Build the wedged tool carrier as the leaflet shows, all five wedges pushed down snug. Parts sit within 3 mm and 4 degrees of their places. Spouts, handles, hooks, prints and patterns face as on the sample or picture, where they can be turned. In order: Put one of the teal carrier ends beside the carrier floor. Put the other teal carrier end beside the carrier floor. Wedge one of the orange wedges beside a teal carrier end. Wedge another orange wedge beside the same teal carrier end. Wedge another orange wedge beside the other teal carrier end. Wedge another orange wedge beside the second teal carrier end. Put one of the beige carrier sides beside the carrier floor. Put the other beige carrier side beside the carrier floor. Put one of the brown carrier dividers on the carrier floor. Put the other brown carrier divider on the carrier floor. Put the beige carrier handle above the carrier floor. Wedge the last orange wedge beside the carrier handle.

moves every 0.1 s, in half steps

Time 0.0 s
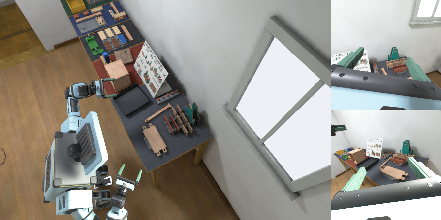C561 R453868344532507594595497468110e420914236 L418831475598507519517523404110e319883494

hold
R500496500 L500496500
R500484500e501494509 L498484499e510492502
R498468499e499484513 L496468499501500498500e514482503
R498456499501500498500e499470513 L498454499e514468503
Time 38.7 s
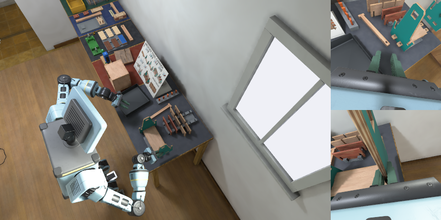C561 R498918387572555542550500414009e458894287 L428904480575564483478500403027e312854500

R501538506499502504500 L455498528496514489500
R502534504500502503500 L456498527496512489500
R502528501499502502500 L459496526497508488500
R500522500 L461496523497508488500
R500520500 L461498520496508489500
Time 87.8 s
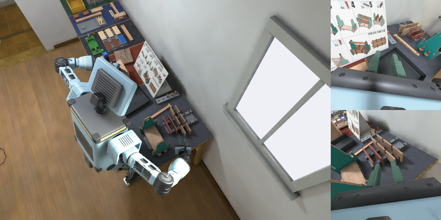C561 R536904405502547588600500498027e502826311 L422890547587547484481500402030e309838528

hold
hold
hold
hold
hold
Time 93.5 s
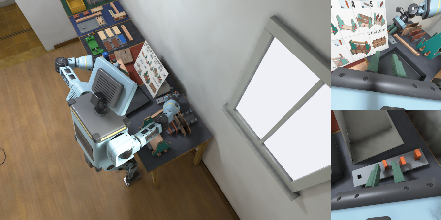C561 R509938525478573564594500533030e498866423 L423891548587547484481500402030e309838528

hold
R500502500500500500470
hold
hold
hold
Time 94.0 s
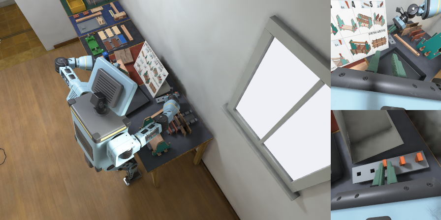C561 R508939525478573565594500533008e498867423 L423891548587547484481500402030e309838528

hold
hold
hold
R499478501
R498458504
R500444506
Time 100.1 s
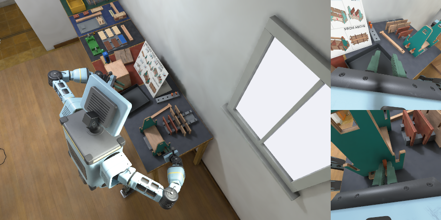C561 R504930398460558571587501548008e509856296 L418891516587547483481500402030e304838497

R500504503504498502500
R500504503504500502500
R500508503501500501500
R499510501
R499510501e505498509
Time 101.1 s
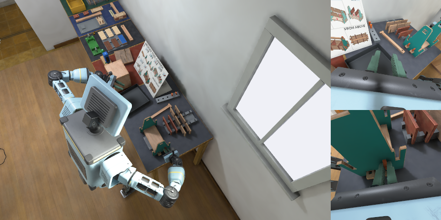C561 R503935399459556572587501549008e510858298 L418891516587547483481500402030e304838497

R500520500497500497500
R500520500
R500518500496500498500
R500518500
R500520500
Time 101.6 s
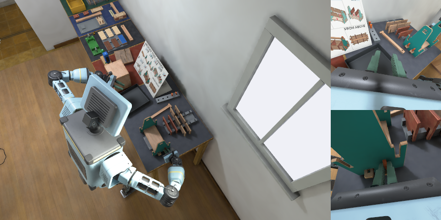C561 R503938399459558571587501549008e510859300 L418891516587547483481500402030e304838497

R500520500
R500520500
R500522500
R500526500
R500530500
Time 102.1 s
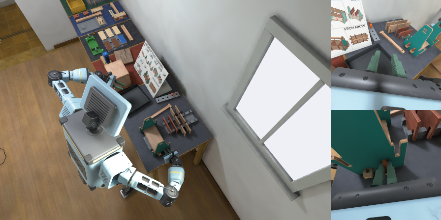C561 R503939399459556572587500549008e510861300 L417891516587547483481500402030e304838497

R500534500
R500540500
R504502502500500500500 L504502502
hold
hold
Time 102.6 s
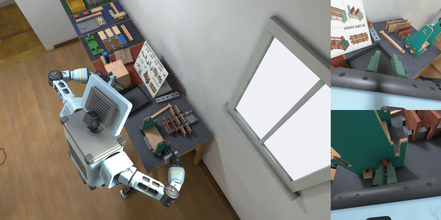C561 R504939399458556572587501550008e510862300 L418891516587547483481500402030e304838497

hold
hold
hold
R500500500500502500522
hold
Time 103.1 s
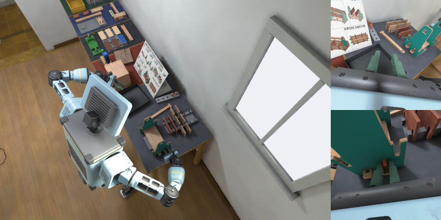C561 R504939399459556572587501549023e510862300 L418891516587547483481500402030e304838497

hold
hold
hold
R505490493
R511472482
R524456481
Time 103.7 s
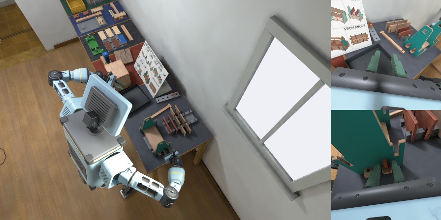C561 R505936397459556572587501549030e509860298 L418891516587547483481500402030e304838497

R536450489500504500500
R553454514499510499500
R566466543497516500500
R570476563497518500500e524490548
R570482569496518498500e526490560
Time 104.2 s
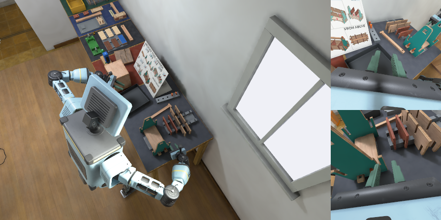C561 R520926404467557575592501540030e512855301 L418891516587547483481500402030e304838497

R565482573495518497500e525490564
R561484577496520498500e523490565
R555484577497522497500
R551484572496520498500
R543484560497516500500
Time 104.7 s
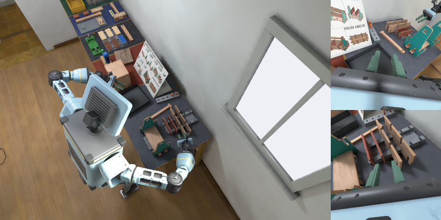C561 R536921425482561577597500522030e518852319 L418891516587547483481500402030e304838497

R529492541499510499500
R517496522499506499500
hold
hold
L500500500
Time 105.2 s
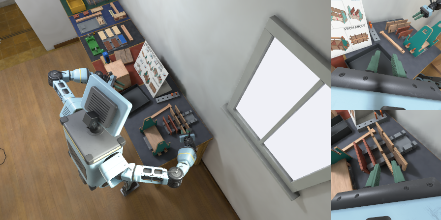C561 R541919431487562577599500517030e519851325 L418891516587547483481500402030e304838497

hold
B500501501
B504504510
B509510526
B515516543
R499502508 B520522555
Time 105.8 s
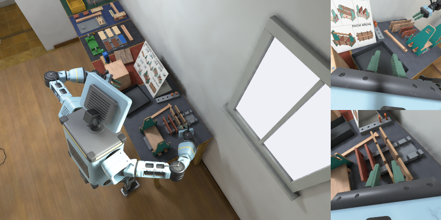C561 R537919446481562576597500524030e523851339 L408891522588547490488500401030e296838496

B522525563
B522526566
B521525563
B519522554
B515517542
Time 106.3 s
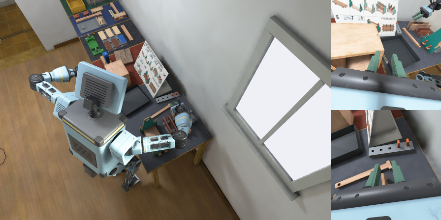C561 R516919497464562569589500546030e528851389 L373891541588547510511500401030e271838488

B509510527
hold
hold
hold
R500500500
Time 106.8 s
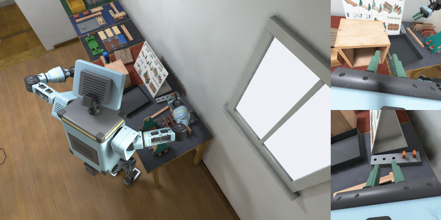C561 R511919505461562568586500550030e527851399 L366891543587547514516500401030e266838486

hold
hold
hold
R503502503
R511512523500506500500
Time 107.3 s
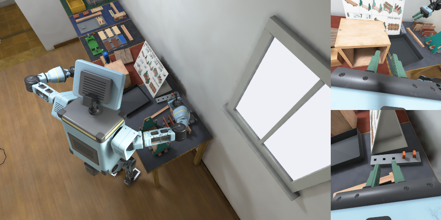C561 R511919506460562568586500550030e527852399 L366891543587547514516500401030e267838486

R519524548497512499500
R529536568497516499500
R534540575497518499500
R529534562497516499500
R520522544499512498500
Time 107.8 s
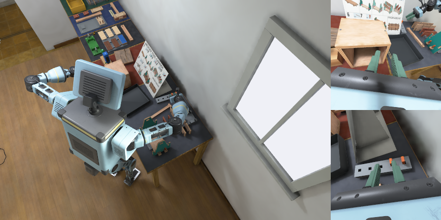C561 R518928522470564571592500539030e520859415 L366891543587547514516500401030e266838486

R511512522
hold
hold
hold
hold
hold
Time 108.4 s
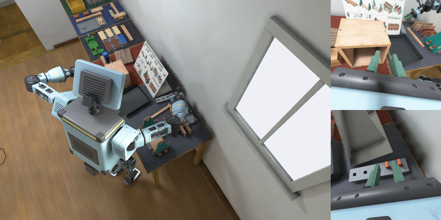C561 R520929525472564572593500536030e518861418 L366891543587547514516500401030e266838486

R498520507
R495538515500498500500
R493546516
R496536512
R498522505
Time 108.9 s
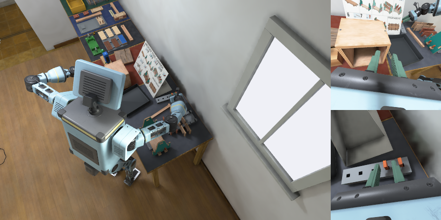C561 R519938528472564572593500537030e513868422 L366891543587547514516500401030e266838486

R499506503
hold
R500500500500500500470
hold
hold
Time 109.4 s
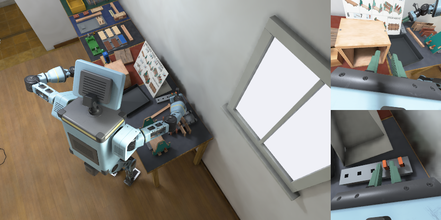C561 R518938528472564572593500537013e513869423 L366891543587547514516500401030e266838486

hold
hold
hold
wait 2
R500480500
R500458500
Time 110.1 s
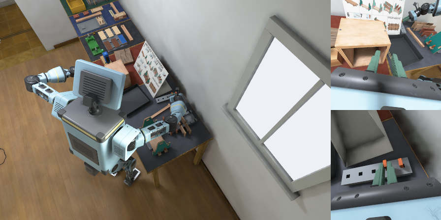C561 R519935528472564572593500537008e513868422 L366891543587547514516500401030e266838486

R502442499
R499440498
R499450498
R500464500
R500480500e504480500
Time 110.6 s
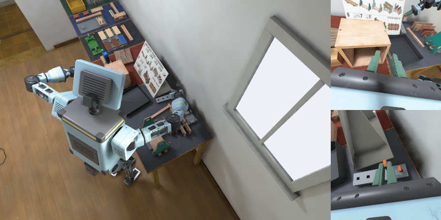C561 R519923528472564572593500537008e518857419 L366891543587547514516500401030e266838486

hold
hold
hold
R490490480500496500500
R477476458500492500500
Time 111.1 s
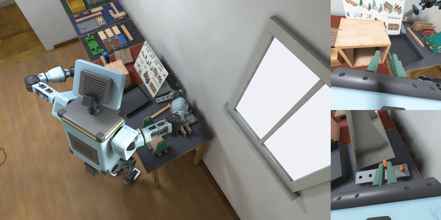C561 R517921525471564571592499539008e519855418 L366891543587547514516500401030e266838486

R468464435503488501500
R459460424503484501500
R458460420501484502500
R461462427501484502500
R469470443501488502500
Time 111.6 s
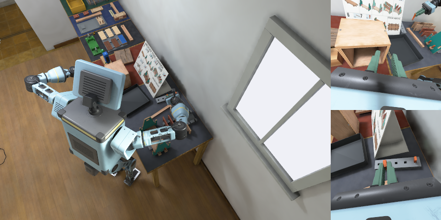C561 R507911505461562568587499550008e528845399 L366891543587547514516500401030e266838486

R478480461501492502500
R490492480e503488486
R498498494500498500500
hold
hold
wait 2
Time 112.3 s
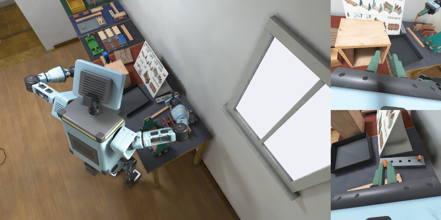C561 R505909502459562567585500552008e529842394 L366891543587547514516500401030e266838486

B498498496
B494494484
B488488467
B481482452
B477478441
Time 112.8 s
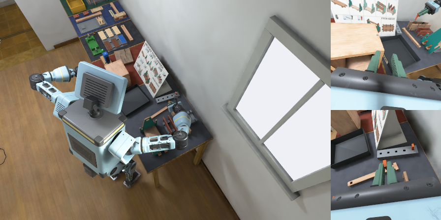C561 R515909485465562570590500544008e529842375 L380891539588547506507500400030e276838490

B475476435
B474476435
B476479440
B481482450
B486487464
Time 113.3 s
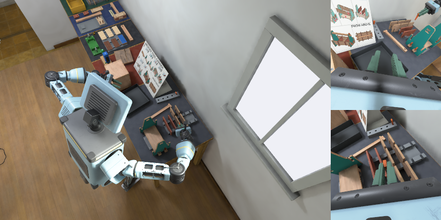C561 R532908435482562577597500523008e521843326 L414891518587547486484500401030e301838496

B493493480
hold
hold
hold
hold
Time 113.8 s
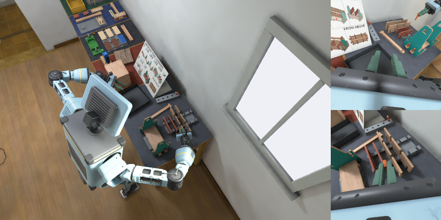C561 R534909429485562577598500519008e519842319 L418891516587547483481500402030e305838497

hold
hold
hold
hold
R490504477500496500500
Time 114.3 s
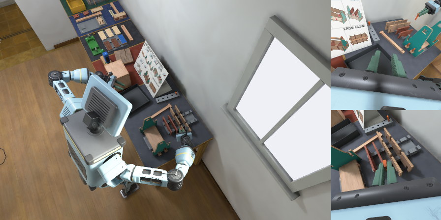C561 R534909428485562577598500519008e519842319 L418891516587547483481500402030e305838497

R480508451500492500500
R467514430503488500500
R453518421503484500500
R443522419501482501500
R438522422501484501500
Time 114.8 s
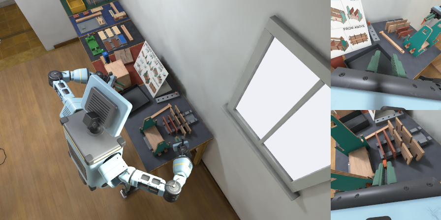C561 R524913410476561576595500531008e514846302 L418891515587547483481500402030e305838497

R432522427501484501500
R427524434501484501500e472504445
R419528443501486501500e474504456
R416530455501486501500e478508466
R418538466503486503500e487512482
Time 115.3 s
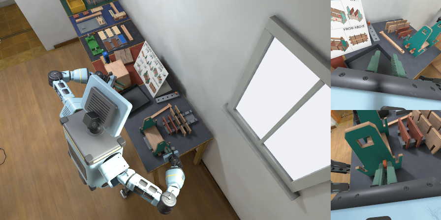C561 R503920393465559573590500543008e506848288 L418891516587547483481500402030e305838496

R429548481503486503500e497518497
R456542496
R481534506
R495520507
R500508503
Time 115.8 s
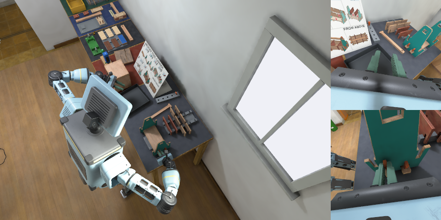C561 R492929391460558571587501549008e507853290 L418891516587547483481500402030e305838497

hold
hold
hold
R500502500503500500500
R499502501504500502500
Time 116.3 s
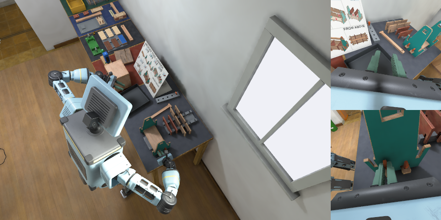C561 R492930391459557572587500549008e507853290 L418891516587547483481500402030e305838497

R500502503504500502500
R500504503504498502500
R499504501504498502500
R499504501503500503500
R501504501503500503500
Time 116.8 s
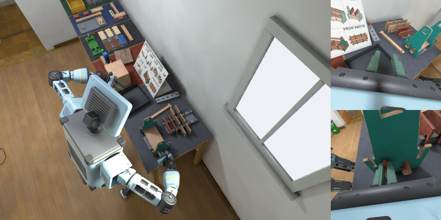C561 R492931392458553573587501550008e506855290 L418891516587547483481500402030e305838497

R501506501
R499508501
R497512500499500499500
R500512500
R500518500
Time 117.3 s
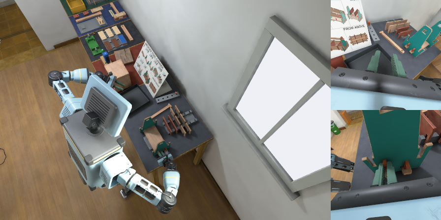C561 R492932392457552574587500550008e506856290 L418891515587547483481500402030e305838497

R499522501496500498500
R499524501
R500522503496500498500
R500522503
R499522501497502497500
